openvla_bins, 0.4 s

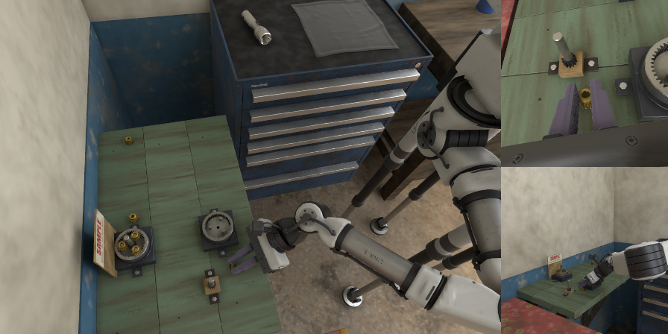R -35 230 726, -75 55 36, -37 -80 47, 15. Camera 786, 6 -53 -85

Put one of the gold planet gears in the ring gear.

103 76 118 127 130 130 0
